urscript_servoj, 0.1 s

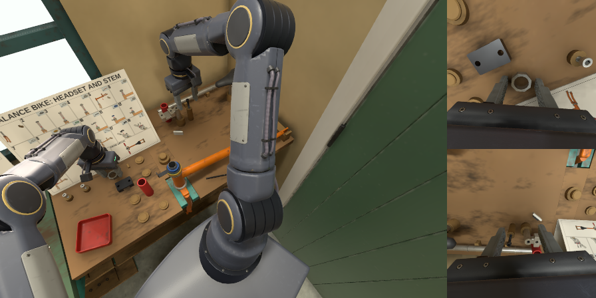R joints 29 26 11 85 -26 64 0, 471 -422 961, 0 0 -100, 16 99 0, 58. L joints -27 78 -2 53 -18 59 -11, 567 -82 793, -1 0 -100, 75 66 0, 48. Torso joints 512. Base. Camera 17 -57 1513, 34 -43 -84, -78 -62 0
servoj([0.5101, 0.4594, 0.1842, 1.4868, -0.4592, 1.1145, -0.0059]) # right
rq_move(119) # right
servoj([-0.4775, 1.3660, -0.0434, 0.9336, -0.3122, 1.0278, -0.1985]) # left
rq_move(143) # left
set_torso([0.512])
set_base([0.000, 0.000, 0.0000])

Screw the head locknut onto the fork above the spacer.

servoj([-0.4787, 1.3640, -0.0438, 0.9379, -0.3123, 1.0266, -0.1968]) # left
rq_move(201) # left
